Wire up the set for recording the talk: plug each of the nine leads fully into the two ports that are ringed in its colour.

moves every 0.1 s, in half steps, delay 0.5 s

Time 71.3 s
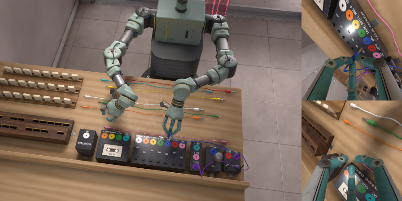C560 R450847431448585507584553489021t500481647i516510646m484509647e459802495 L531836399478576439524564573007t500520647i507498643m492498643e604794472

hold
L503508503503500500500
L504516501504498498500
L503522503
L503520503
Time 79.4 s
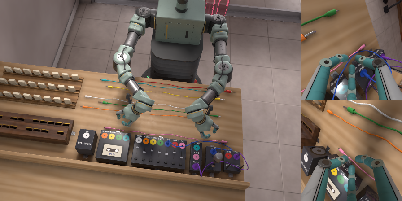C560 R470857430448585507584553489021t500481647i516510646m484509647e470806490 L588857409549587493587451493021t500518647i517491647m484491647e602804471

hold
hold
R499496504 L499498507
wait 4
R487498503501488506500 L513498503499512494500
R473500501502474510500 L526498500500526490500
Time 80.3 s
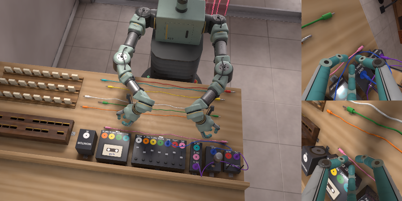C560 R470857430448585507584553489021t500481647i516510646m484509647e471806490 L590857409552585493584448488021t500518647i517491647m484491647e602805471

R454502499505454517500 L542500496501544483500e554504500
R443504497506440521500 L552502493502558478500
R433506497507430526500 L562504491500566474500
R428506496507426526500 L567504490501572473500
R428506496507428526500 L567504490501570473500
R434508495507434523500 L562506491502566476500
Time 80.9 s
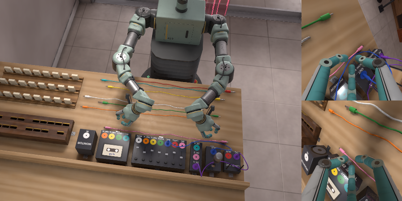C560 R469857429446584505583555493021t500481647i516510646m484509647e469807490 L591857409553584490583446484021t500518647i517491647m484491647e605804471

R449524490505450519500 L547520487501552480500
R466542485504466514500 L532534482500538487500
R483552483 L518548481499522492500
R491550485 L508552484
R496538492 L503544490
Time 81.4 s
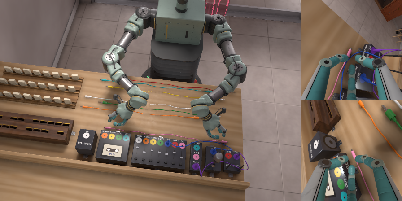C560 R456858428436575483569566530021t500481647i516510646m484509647e454815497 L603858406557575467559434453021t500518647i516491647m484491647e623806472

R500528500 L500534497
R501516508 L500520503
R505510517 L500512510
R504504529 L502504520
R507502539m501501500 L503500531
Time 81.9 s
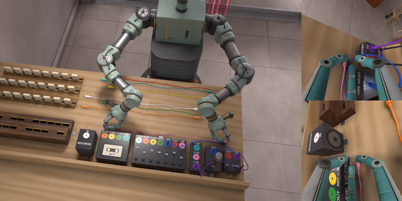C560 R449865425435570470554570547021t500481647i516510646m484509647e447823501 L609864403554570453539430440021t500518647i516491647m484491647e632814474

R504498542m501502500 L504498534
R505496538m501503500 L504492529m500498500
R503488528m501504500 L502482520
R503476515m500504500 L501470511502498501500m500497501
R508458506500506497500 L493456505500490503500
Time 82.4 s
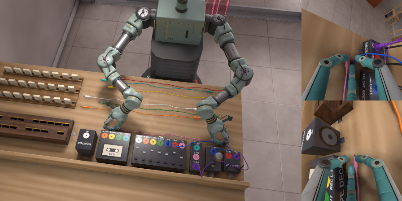C560 R449870425435570469553570547021t500481647i516510646m483508647e447826502 L609870402554570452538429440021t500518647i516491647m484492646e632817474

R513444503498516493500 L483448505501478508500m500500501
R527446499494534488500m499499500 L469450503499460514500m500501500
R539456496494552482500 L458460504498444522500
R550466492492568478500m500499500 L449470505498434524500
R554472490492574475500 L447474506497428526500
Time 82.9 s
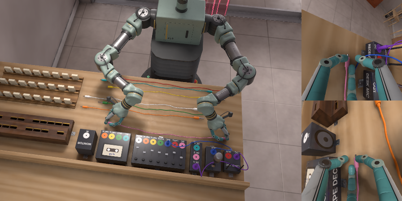C560 R450869431435570469554570547021t500481647i516510646m485509646e443825505 L610869407553570452538429440021t500518647i516491647m484491646e635815475

R555472493490574474500 L448476507497430526500
R551474495492570475500 L452474508498434524500
R542476498492558478500 L461478507498444522500
R534482499495546483500 L469482506499456517500
R521488499496528489500
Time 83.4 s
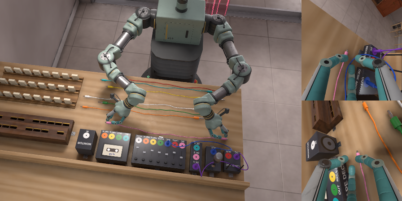C560 R453861431435574479566567534022t500481647i516510646m484510646e451817499 L605861407557574464556433450022t500518647i516491647m484490647e625808472

R512492502 L491492505499486504500
R505496504498506499500
R502496504
hold
hold
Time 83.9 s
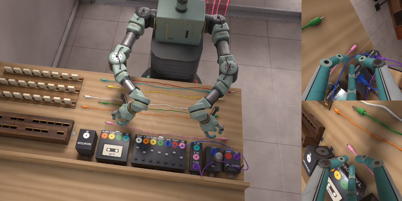C560 R464857430445584505583555493021t500481647i516510646m484510646e466808491 L595857409554584490582445484022t500518647i516491647m484490647e607804471

hold
R488510506501502511500 L513510503499500489500
R477522507504504521500 L524524502498500477500
R462540508506506533500 L538542500496498466500
R457548506507506539500 L545550498496498461500
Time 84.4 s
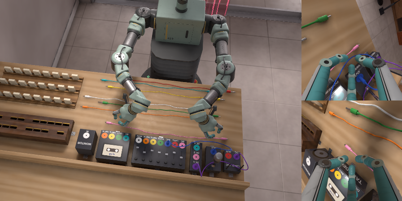C560 R465857430447585508584553487021t500481647i516510646m484510646e468807490 L594856409553585493584447489022t500518647i516491647m484490647e605804471

R458552507505506535500 L545554498496498466500
R462550508504504527500 L538552500497498475500
R474544510 L529544503499500486500
R482536509 L519536505
R489528507 L512528504
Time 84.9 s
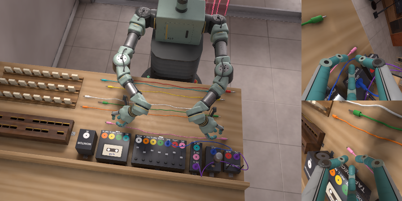C560 R461860430439578511577562486021t500481647i516510646m484510646e470809490 L598860409562578492578438490022t500518647i516491647m484490647e603806470

R492520507 L509522505
R496512505
L503506505
R501504506
Li500498501
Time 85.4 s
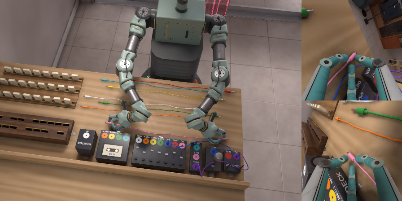C560 R455869431429568515567573487021t500481647i516510646m484510646e473818489 L604869408572569492568427492022t500518647i516491647m484490647e601815470

Rm499502501 Lm500497500
Ri501503501 Li500497501
Lt500497500i482509491m518509491
Ri501503502m499503502 Li480510487m519509490
Ri501504502m499504502 Li482509488
Li488504492m510503495
Ri501505502 Lt500499500i488501493m510500496
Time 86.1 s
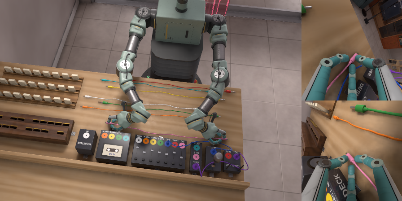C560 R454872431428568514567573486020t500481647i516507646m484507646e473820489 L605872408572568491568427492020t500518647i516493646m484493646e601817470

Rm498505502 Lt500498500
Ri501505501m498505501 L499496504t500498499
Ri501506501m498506501 Lt500498499i488502493
Lm510501495
hold
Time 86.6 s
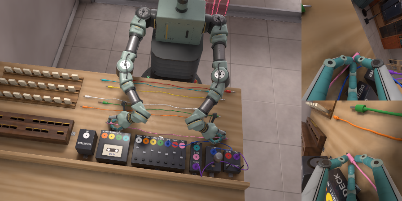C560 R454872431428568514567573486019t500481647i516507646m485507646e473820489 L605873408572569492568427492005t500516647i507500641m492500642e601818470

Ri501506502
Rm498506502
Ri502506502m497506502
hold
Rt500503500i491496500m509495500
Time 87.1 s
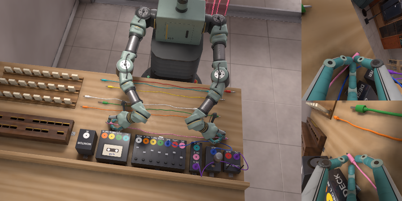C560 R454871431428568514567573486020t500481647i516508646m485508646e473820489 L605873408572569492568427492004t500515646i507499642m492499642e601817470

Ri481489490m519490490
Ri482490490
Rm512494492
Ri489499495m510499495
Rt500501499i489500495
Rt500502499
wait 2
Rt500499500i490499495
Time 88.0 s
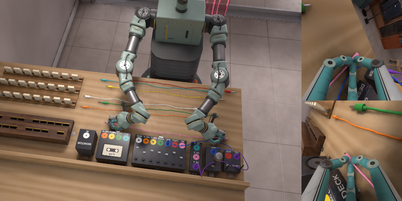C560 R454873431429568515567573487006t500484647i509500644m491501643e473820489 L605873407572569492568427492004t500515646i507499642m492499642e601817470

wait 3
R507474503497504497500 L496478505492492509500
R516452503491508492500 L491458505486484520500
R528424500483514486500 L485436506479474532500
R541412500476520478500 L478426505476470539500
R555408496470526473500 L473424501472464547500
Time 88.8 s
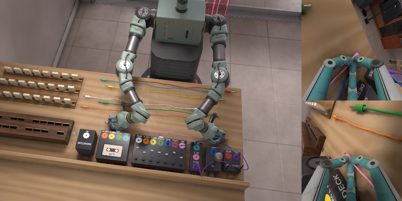C560 R454872431429568514567573486006t500484646i508501644m491501644e473820489 L605873408572569492568427492004t500515646i507499642m492499642e601817470

R568414493467530468500 L465426495471462551500
R574422491464534465500 L461430491469458554500
R577426491461536463500 L456436488467458556500
R577428491459536464500 L454438486466456558500
R578428493459536464500 L454440486465456559500
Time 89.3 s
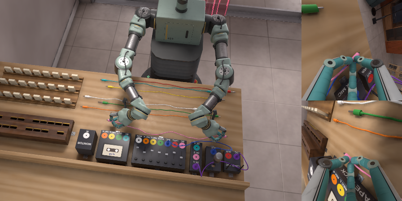C560 R458862430435575513571566475006t500484646i508501644m492502644e472814489 L602864408561579493579439508004t500515646i507499642m492499642e605811470

R578428493459534464500 L454438486465456559500e552466512
R578428493461534463500 L454440486465456559500
R576430492461534463500 L453440488465456556500
R577430491461534463500 L453442488465456556500
R577432491461534463500 L452442487466456558500
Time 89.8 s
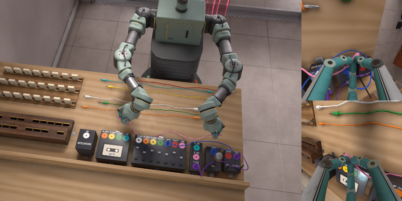C560 R473848427456589504573539445006t500484646i508501644m492502644e472801490 L593852405531594488588476541004t500515646i507499642m492499642e613800471

R577430491459534462500 L452442487465456559500
R576432492461536463500 L452444487465456559500
R578430493461536463500 L451446484465458556500
R579432492461534463500 L452460461468462552500
R579432492459534464500 L453480434473466545500
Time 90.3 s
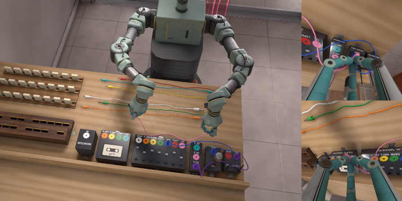C560 R487837424475596489565508424006t500484646i508501644m492502644e469792493 L584843402503596472575516564004t500515646i507499642m492499642e625794474

R577434491459534464500e499490504 L463514413482476532500
R574436491461534463500e502494501 L472546408
R570440493464530465500 L485574426
R563444495467528468500 L492588450496500502500
R552454496473522476500 L497588475
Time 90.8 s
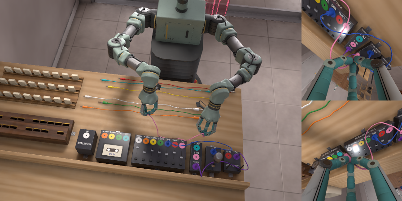C560 R505822421494593464540469414005t500484646i508501644m492502644e466786496 L573831396478582447536558573004t500515646i507499642m492499642e636795477

R542464498480518481500 L499578489
R526476500486510489500 L500552497
L499528502
R503494503
hold
